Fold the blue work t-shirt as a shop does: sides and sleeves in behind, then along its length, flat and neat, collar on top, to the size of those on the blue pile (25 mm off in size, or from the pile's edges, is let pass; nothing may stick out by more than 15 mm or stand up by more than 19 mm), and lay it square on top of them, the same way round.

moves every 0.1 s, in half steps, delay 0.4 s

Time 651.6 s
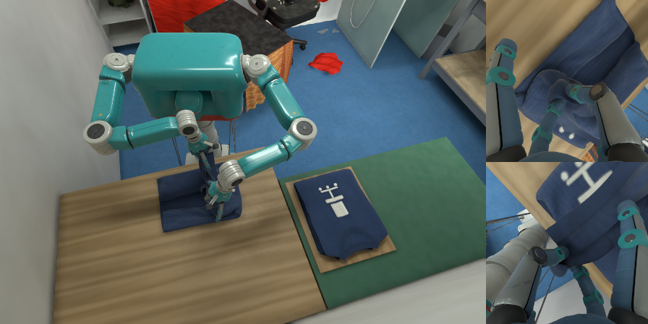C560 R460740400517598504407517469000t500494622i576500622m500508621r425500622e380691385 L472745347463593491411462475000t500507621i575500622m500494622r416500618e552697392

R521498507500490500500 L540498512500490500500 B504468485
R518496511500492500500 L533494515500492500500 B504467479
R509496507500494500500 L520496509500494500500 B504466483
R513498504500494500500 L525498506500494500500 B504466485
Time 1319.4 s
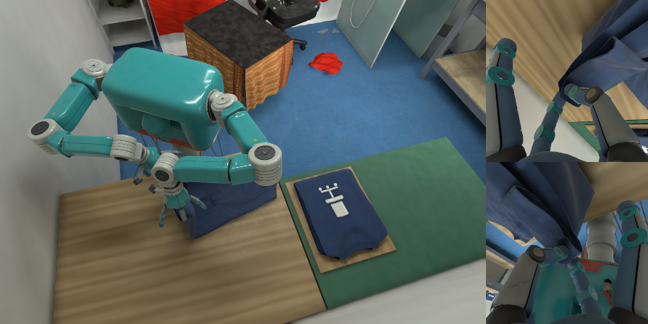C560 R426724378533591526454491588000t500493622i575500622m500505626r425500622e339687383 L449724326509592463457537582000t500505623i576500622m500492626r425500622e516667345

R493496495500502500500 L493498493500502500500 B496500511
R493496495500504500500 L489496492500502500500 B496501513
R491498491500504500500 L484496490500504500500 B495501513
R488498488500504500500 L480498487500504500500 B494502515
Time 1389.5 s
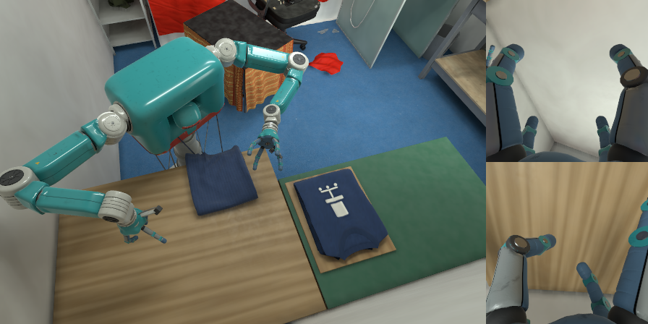C560 R415725315500600500458500409040t500474623i597500608m500527623r404500608e344675330 L524712373489498401580559490122t500568624i568500623m500432623r432500624e559708492

L546556536509458549500e496518511
L536550535508462541500e495518509
L527542532507468535500e495516507
L523534529506474527500e497510509
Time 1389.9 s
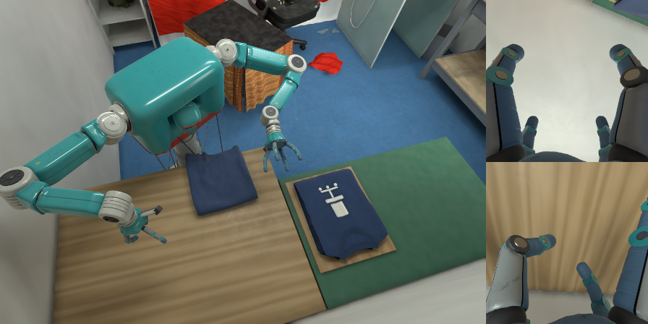C560 R415725315500600500458500409040t500474623i597500608m500527623r404500608e344675330 L541725378524512404535592520122t500568624i568500623m500432623r432500624e558713495

L516526524505480519500e497508507
L509516517502488514500e499504504
L503508508501494508500
L501502504
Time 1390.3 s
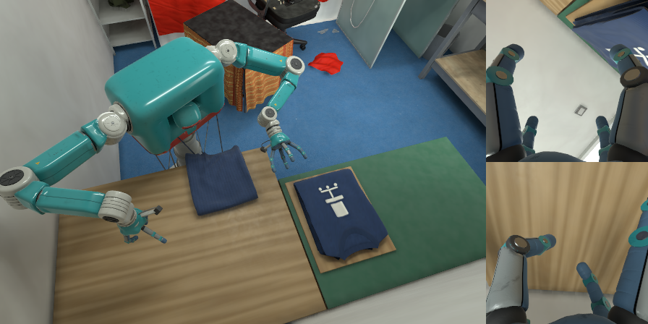C560 R415725315500600500458500409040t500474623i597500608m500527623r404500608e344675330 L549736385542528414499595530122t500568624i568500623m500432623r432500624e556717497

hold
hold
hold
R500498502
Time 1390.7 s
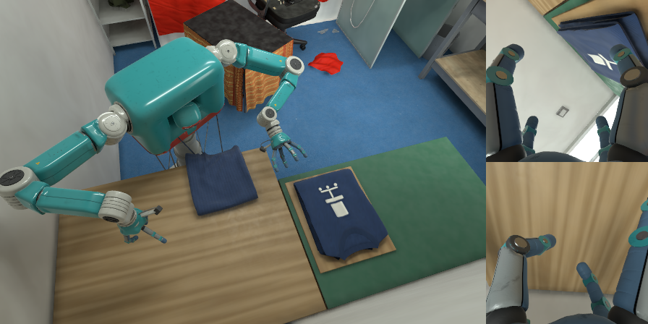C560 R415725315500600500458500409040t500474623i597500608m500527623r404500608e344675330 L551740388546533418487594531122t500568624i568500623m500432623r432500624e556718498

R507500505501502496500
R518504509505504491500
R528506514508506489500
R541508520510510484500
R553508528513514480500
R562508535518516475500
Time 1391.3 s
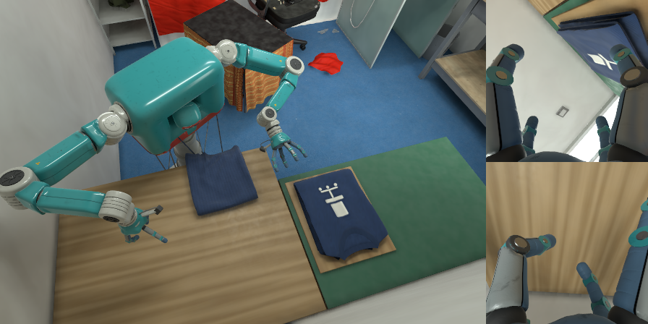C560 R417726316503600502457503410040t500474623i597500608m500527623r404500608e344675330 L551740389546533418488594531122t500568624i568500623m500432623r432500624e556718498

R571506540524520472500e513510490
R578504545528524470500e520516487
R585496552534528469500e520520487
R589490555542532467500
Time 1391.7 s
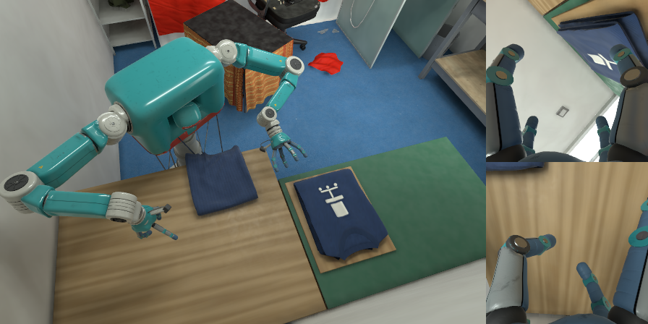C560 R427728321515598510451516414040t500474623i597500608m500527623r404500608e347678328 L551740388546533418488594531122t500568624i568500623m500432623r432500624e556718498

R593482557548534469500
R594472559554538470500
R593464557561540473500e528530486
R591456551569542473500e532530487
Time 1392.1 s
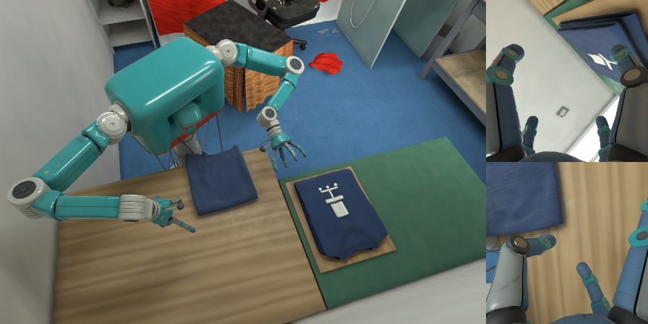C560 R445728332540587527443547433040t500474623i597500608m500527623r404500608e351681325 L551741389546533418488594531122t500568624i568500623m500432623r432500624e556718498

R587450544575544477500e535536489
R582446534580544480500e537540490
R578442523586542483500e535540491
R570446510591542486500e540544494
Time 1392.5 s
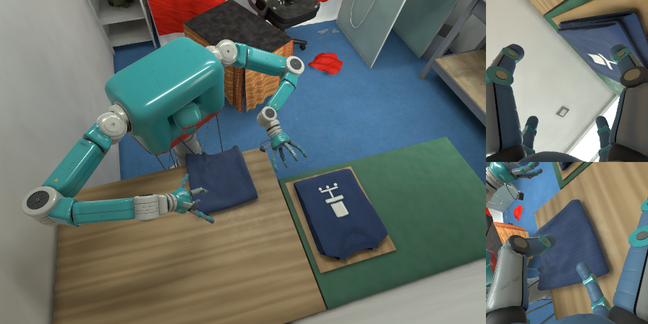C560 R467721345567560544443580478040t500474623i597500608m500527623r404500608e357688322 L551740388546533418488594531122t500568624i568500623m500432623r432500624e556718498

R564454496594542490500
R556460485596540492500
R549472476598538493500
R542486467596538496500e537546503
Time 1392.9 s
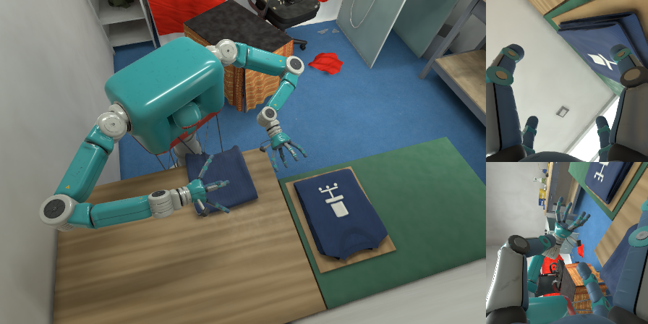C560 R485709351588520544458577548040t500474623i597500608m500527623r404500608e365696319 L551741389546533418488594531122t500568624i568500623m500432623r432500624e556718498

R535502462594536496500e537542505
R529514463592536496500e537540507
R521528464591536499500e538540509
R513540468587536499500e534538509
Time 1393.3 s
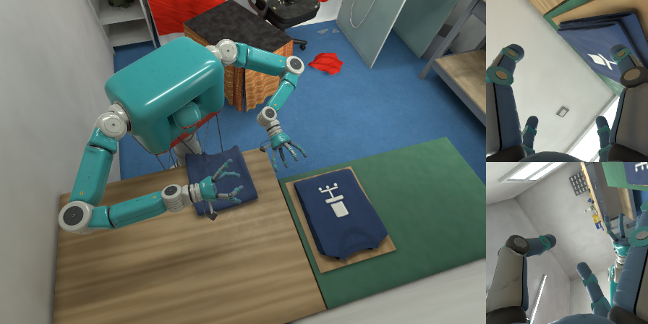C560 R498701346598491519483522596040t500474623i597500608m500527623r404500608e374706319 L551740388546533418488594531122t500568624i568500623m500432623r432500624e556718498

R506548471581534500500e532536511
R501554478575534501500e530534514
R496560484569534502500e530532514
R491560491561534503500e528530514
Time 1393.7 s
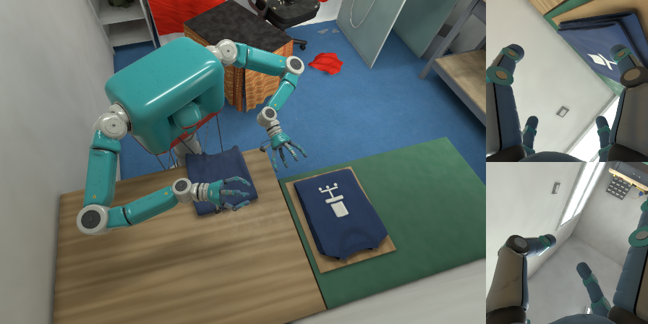C560 R504706337598488484509454588040t500474623i597500608m500527623r404500608e382715320 L551741388546533418488594531122t500568624i568500623m500432623r432500624e556718498

R487558496555532502500e526528514
R484554500549530503500e522524513
R482550505541526504500e520520513
R483542509535524503500e518518511
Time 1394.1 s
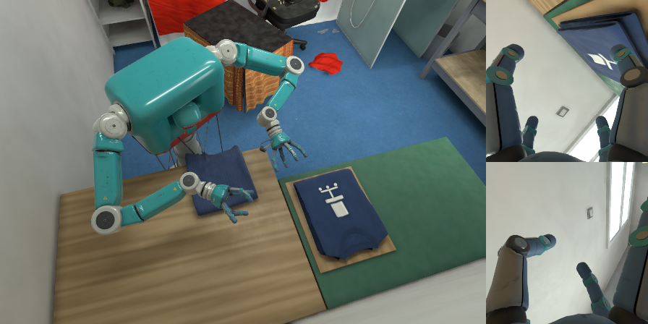C560 R503720332590505458526415545040t500474623i597500608m500527623r404500608e389722323 L551740388546533418488594531122t500568624i568500623m500432623r432500624e556718498

R483536509529520504500e516516512
R485530508523518505500e513512508
R489520508516514502500e511508506
R491514505512510500500e507506505
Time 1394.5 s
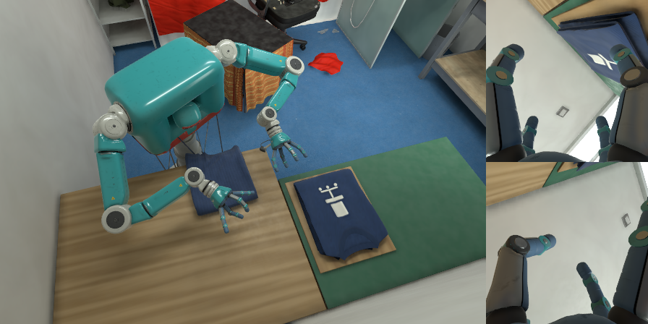C560 R500733332580525445534406507040t500474623i597500608m500527623r404500608e394728326 L551740388546533418488594531122t500568624i568500623m500432623r432500624e556718498

R495508505506506501500
R496500503502502502500
hold
hold
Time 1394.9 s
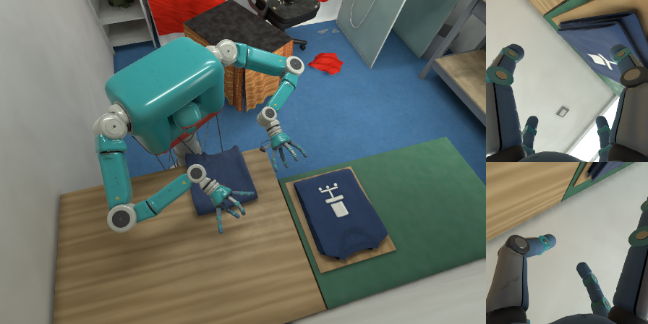C560 R497739333572536440535407487040t500474623i597500608m500527623r404500608e397730328 L551740388546533418488594531122t500568624i568500623m500432623r432500624e556718498

hold
Li501500500r499500499
R500498502 Lt500501500i508500497m500499500r492500497
Lt500503500i517500493m500497500r483500493
Lt500504500i519500491m500496500r480500491
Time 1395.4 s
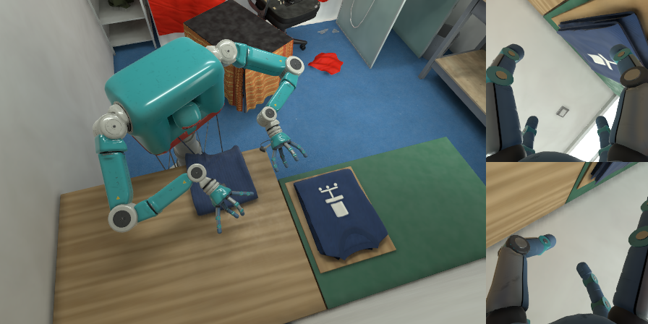C560 R496740333570538440536408484040t500474623i597500608m500527623r404500608e397731328 L551740388546533418488594531122t500568624i568500623m500432623r432500624e556718498

Lt500504500i520500489m500496500r481500489
Li513500491m500498500r487500491
Li509500494r492500494
hold
Lr498500498
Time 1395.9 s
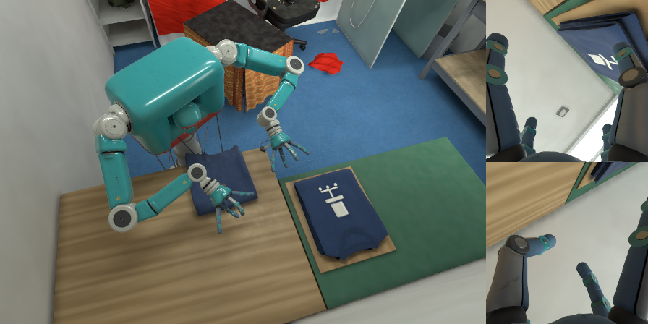C560 R497740333570538440536408484040t500474623i597500608m500527623r404500608e398731328 L551740388546533418488594531126t500571624i585500617m500429623r415500616e556718498

B498500496
B491500483
L498496502 B483500465
R492492503 L494494503 B478500452
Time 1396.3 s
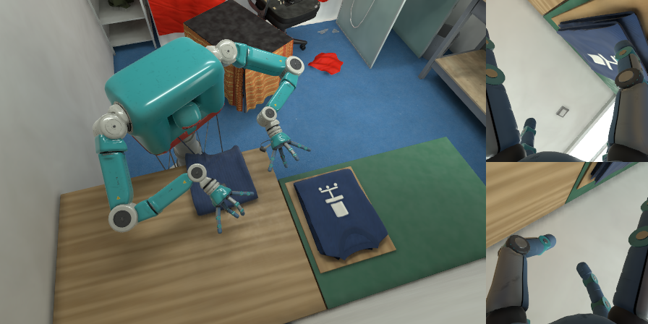C560 R497740333570538440536408484040t500474623i597500608m500527623r404500608e398731328 L551740388546533418488594531126t500573624i595500609m500427623r404500609e556718498

L496496501 B476499446
R500500498 B479497449
B486496460
B494495473
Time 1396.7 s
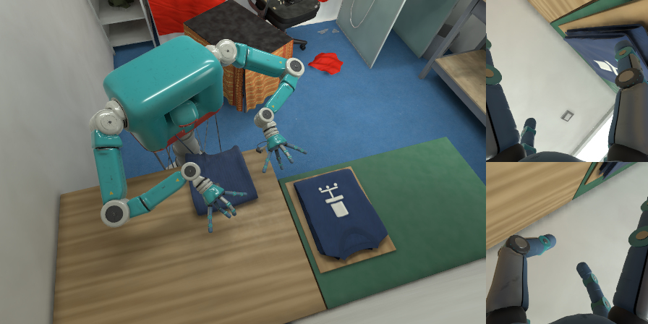C560 R486740334567538436535408482040t500474623i597500608m500527623r404500608e390731333 L544740385541533415490594532126t500573624i596500608m500427623r404500608e556718495

B498494476
B498494471
B497493460
B496492447
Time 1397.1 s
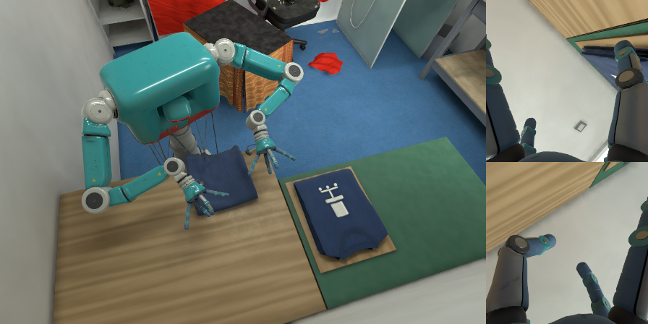C560 R468740334560537429532408479040t500474623i597500608m500527623r404500608e371731345 L531740380532533411493594533126t500573624i596500608m500427623r404500608e554718487

B495490438
L500498498 B494489430
R498496500 B493487428
L498498500 B493484429
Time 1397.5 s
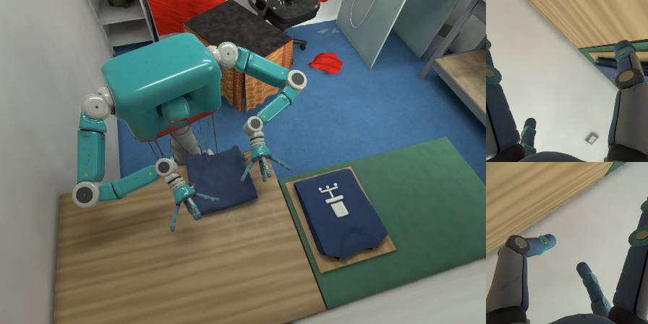C560 R456740330552537423530408476040t500474623i597500608m500527623r404500608e361731350 L523740369523533408496594533126t500573624i596500608m500427623r404500608e557718476

B494482432
R500500500 B494479441
B495477455
B496475466
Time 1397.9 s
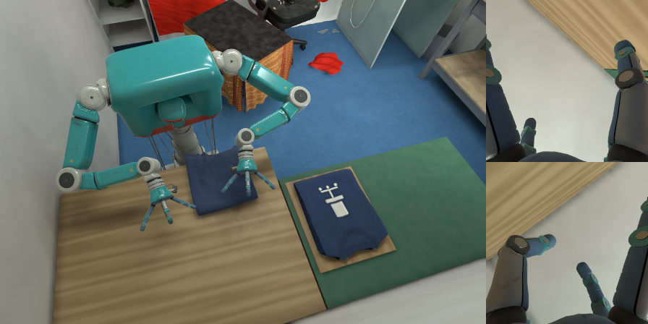C560 R427740327534537414524408470040t500474623i597500608m500527623r404500608e338731369 L501740351502533406504594533126t500573624i596500608m500427623r404500608e557718445

R500498500 B497474482
L502498502 B498473491
R503494504 B500473492
B500473491
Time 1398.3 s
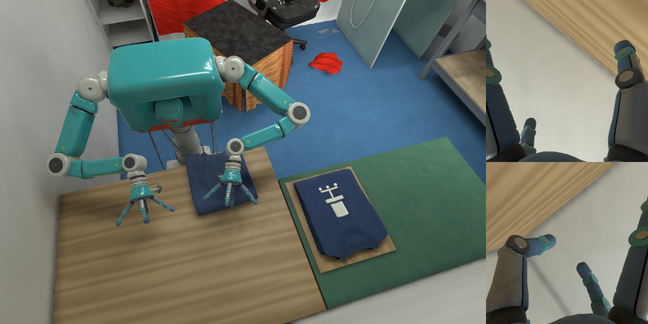C560 R411740328523537410520408467040t500474623i597500608m500527623r404500608e328731380 L487740342491533406508594533126t500573624i596500608m500427623r404500608e555718430

B501472493
B501472490
R498498502 B502472492
B502471489
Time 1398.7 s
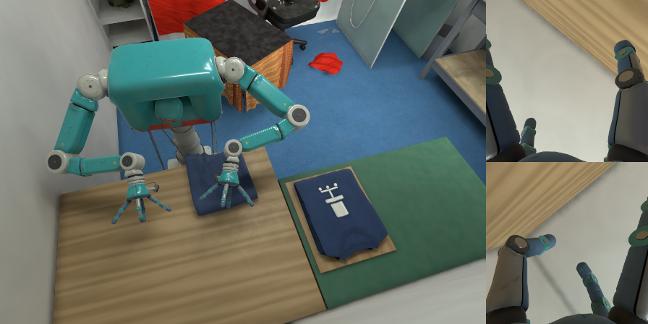C560 R409740329521537410519408466040t500474623i597500608m500527623r404500608e326731384 L485740342489533406508594532126t500573624i596500608m500427623r404500608e554718427

B502471490
B502471487
B502470484
B502470483
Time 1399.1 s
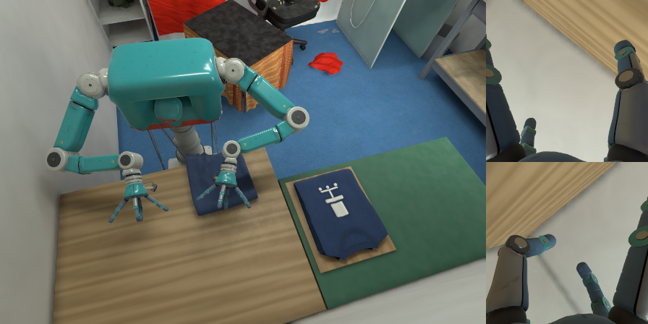C560 R405740330519538409519408466040t500474623i597500608m500527623r404500608e324731386 L482740340486533407509594532126t500573624i596500608m500427623r404500608e553718424

B503469481
B503469480
B503468484
B503468480
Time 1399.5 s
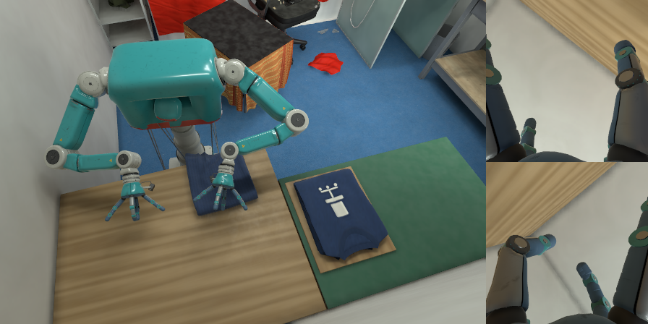C560 R401740331516538409517408465040t500474623i597500608m500527623r404500608e322731391 L478740339483533407510594532126t500573624i596500608m500427623r404500608e552718420

B504467478
B504466479
B504466483
B504465482
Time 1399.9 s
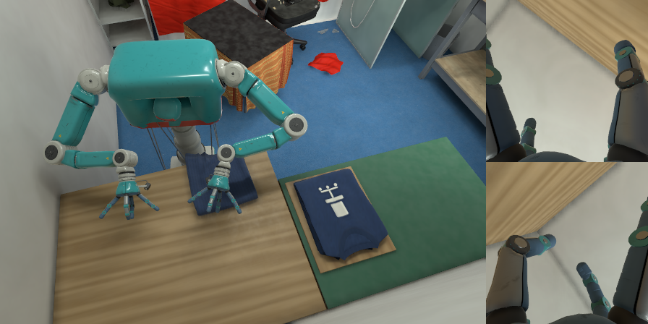C560 R396740332512538408516408464040t500474623i597500608m500527623r404500608e319731395 L473741337479533408512594532126t500573624i596500608m500427623r404500608e551718416

B504464482
B504463485
B503463484
B503462484
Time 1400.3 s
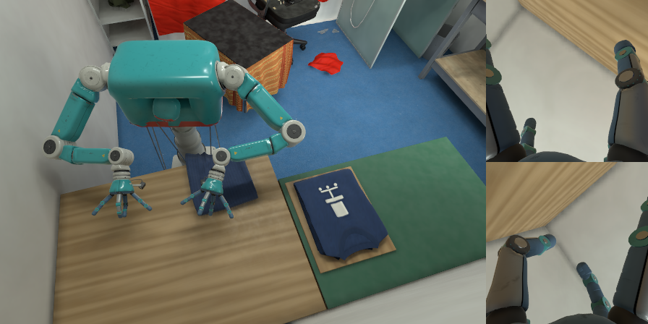C560 R388741334506538408514408463040t500474623i597500608m500527623r404500608e316731401 L466741334474533410514594531126t500573624i596500608m500427623r404500608e548718408

B503462480
B504461483
B504461486
B503460491
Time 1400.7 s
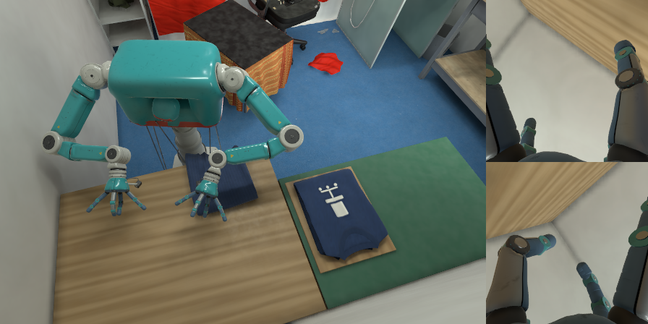C560 R383740336503538407512408463040t500474623i597500608m500527623r404500608e314731406 L461741332470533411515594530126t500573624i596500608m500427623r404500608e546718402

B503459492
B503459487
B503459490
B503458491
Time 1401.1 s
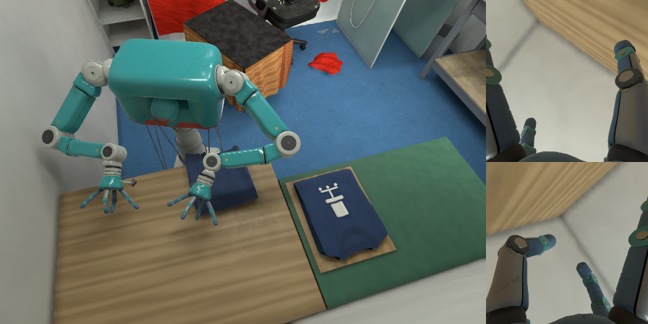C560 R376741338497538407510408462040t500474623i597500608m500527623r404500608e311731412 L453741330465533413517594529126t500573624i596500608m500427623r404500608e542718395

B503458491
B504458494
B504457496
B503457504
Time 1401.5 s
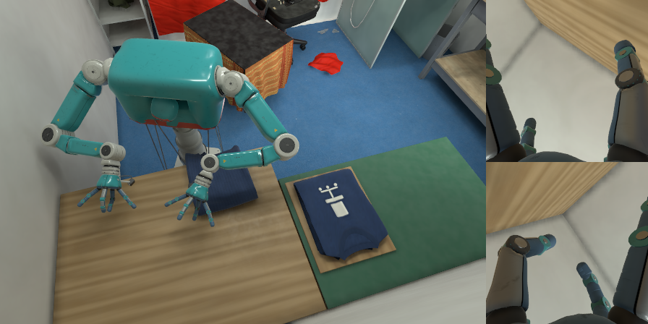C560 R373741339495538407509408462040t500474623i597500608m500527623r404500608e310731415 L450741329463533413517594529126t500573624i596500608m500427623r404500608e541718392

hold
hold
hold
hold
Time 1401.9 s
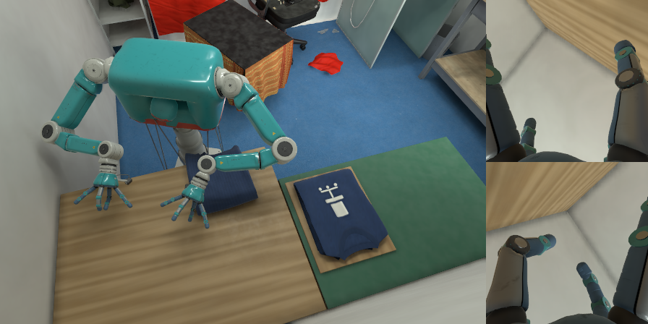C560 R371741339494538408509408462040t500474623i597500608m500527623r404500608e309731417 L448741329461533414518594529126t500573624i596500608m500427623r404500608e539718390

hold
hold
hold
hold
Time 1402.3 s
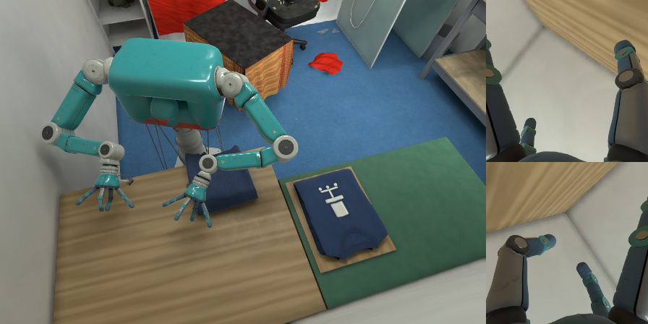C560 R371741340493538408508408462040t500474623i597500608m500527623r404500608e309731417 L448741329461533414518594529126t500573624i596500608m500427623r404500608e540718390

hold
hold
B500500500
hold
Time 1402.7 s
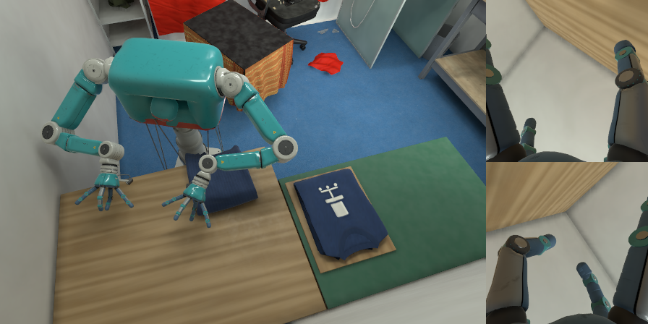C560 R371740340493538408508408462040t500474623i597500608m500527623r404500608e309731417 L448740329461533414518594528126t500573624i596500608m500427623r404500608e539718389

hold
hold
hold
hold
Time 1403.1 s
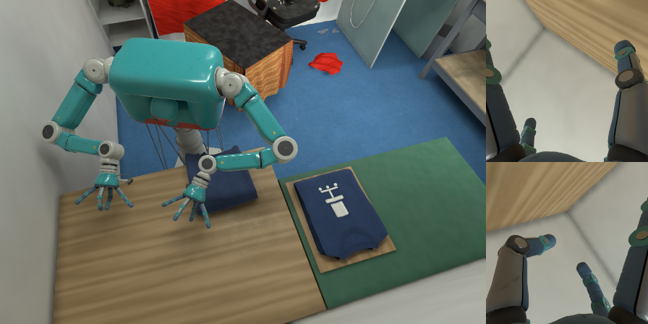C560 R369741342492538408508408462040t500474623i597500608m500527623r404500608e308731420 L446740330460533415518594528126t500573624i596500608m500427623r404500608e538718389

hold
hold
hold
hold
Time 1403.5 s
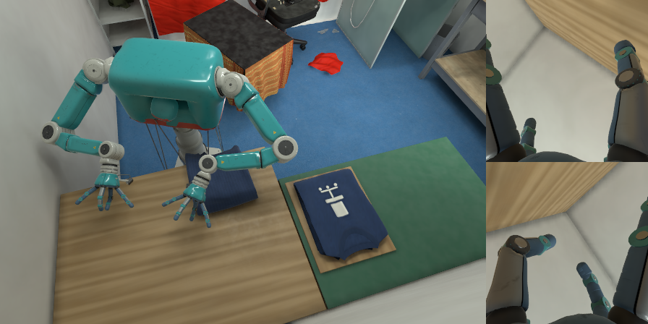C560 R371740341493538408508408462040t500474623i597500608m500527623r404500608e309731418 L448740329461533414518594528126t500573624i596500608m500427623r404500608e539718390

hold
hold
hold
hold
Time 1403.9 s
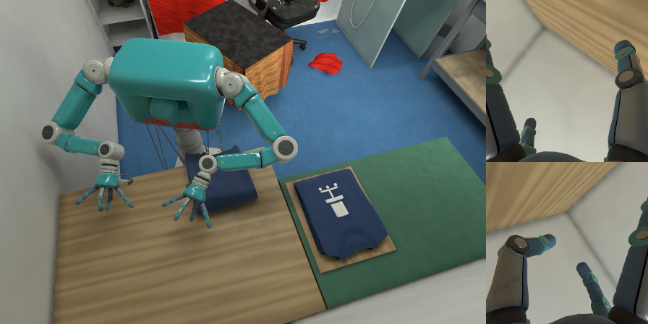C560 R371740340493538408508408462040t500474623i597500608m500527623r404500608e309731417 L448740329461533414518594528126t500573624i596500608m500427623r404500608e539718389

hold
B497500500
B487500503
B473500506
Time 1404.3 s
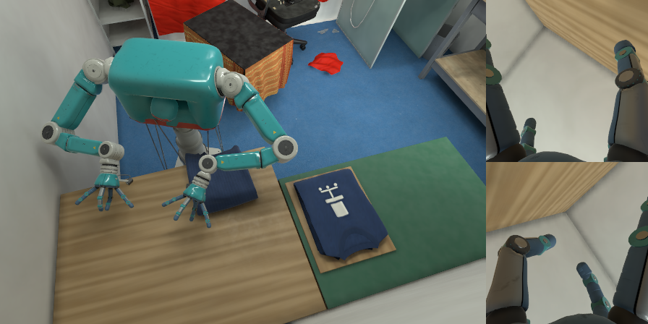C560 R371740340493538408508408462040t500474623i597500608m500527623r404500608e309731417 L448740329461533414518594528126t500573624i596500608m500427623r404500608e539718389

B462501504
B460502504
B467502506
B480502507
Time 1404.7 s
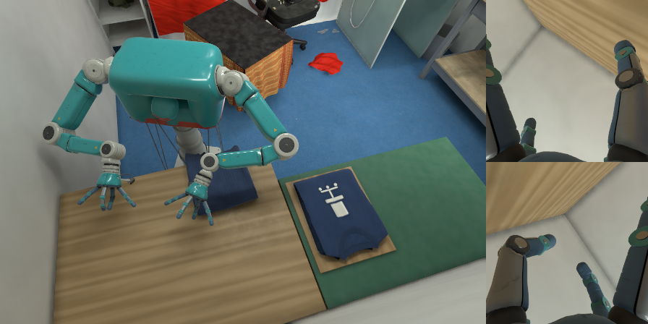C560 R374741342495538408509408462040t500474623i597500608m500527623r404500608e310731418 L451741333463534414517594529126t500573624i596500608m500427623r404500608e540718394

B489502510
B487502520
R503496504 L503496504 B477501534
B467502547
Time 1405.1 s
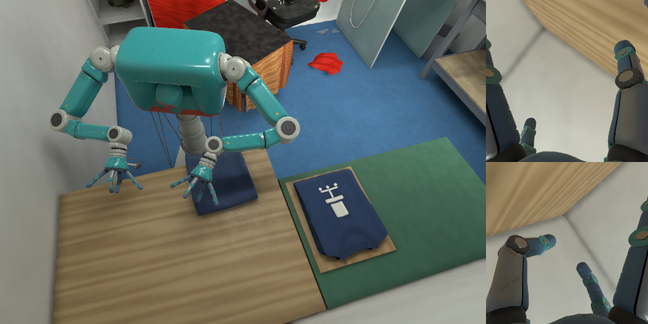C560 R377740359496537407510408463040t500474623i597500608m500527623r404500608e312731432 L454740350463533413517594529126t500573624i596500608m500427623r404500608e543718411

R503494506 L503494508 B459502559
B453502574
L502498502 B450502584
R502498502 B449503590
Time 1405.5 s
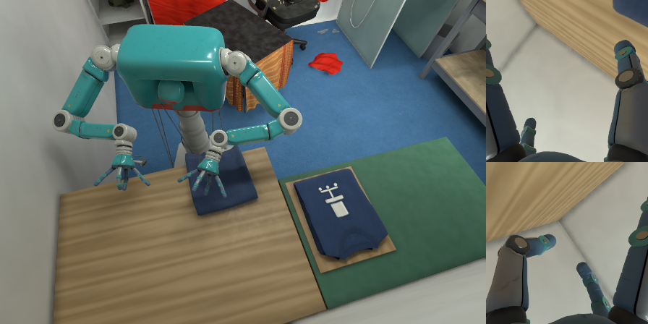C560 R385740363502538407512408463040t500474623i597500608m500527623r404500608e315731434 L462741359469533411515594530126t500573624i596500608m500427623r404500608e547718424

B451504594
L502498500 B455505590
R500498498 B461506581
R498498498 B470508568
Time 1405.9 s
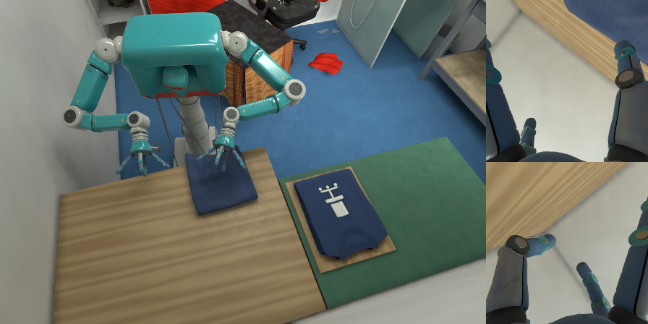C560 R404740379516537409517408465040t500474623i597500608m500527623r404500608e323731438 L481740387483533407511594532126t500573624i596500608m500427623r404500608e554718462

L497500496 B481509553
R499500496
L499500496
R498498498
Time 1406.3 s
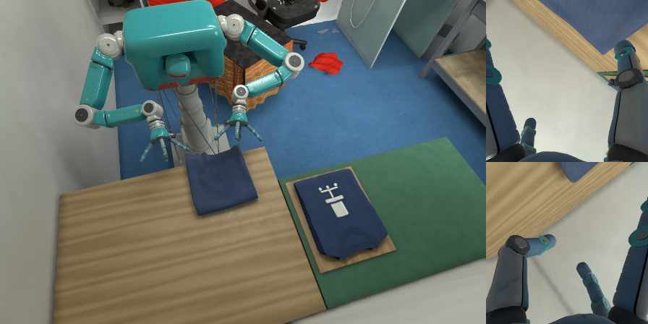C560 R423740395530537412523408469040t500474623i597500608m500527623r404500608e334731440 L498740415498533406505594533126t500573624i596500608m500427623r404500608e557718504

R492496503 L494496501
hold
hold
hold
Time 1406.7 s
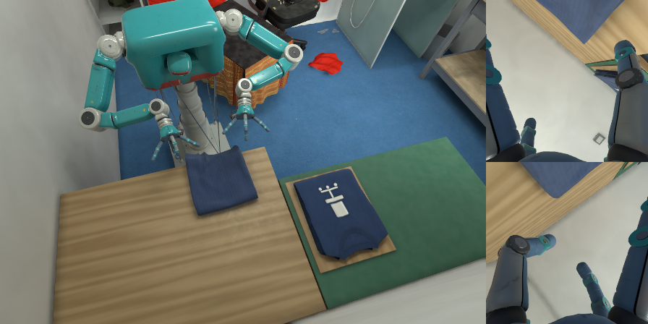C560 R433741397537538415525408470040t500474623i597500608m500527623r404500608e341731437 L505741423505533406502594534126t500573624i596500608m500427623r404500608e558718520

R500498500
hold
hold
R499498504t500494500m500506500 L499498504t500495500m500505500 B500500500
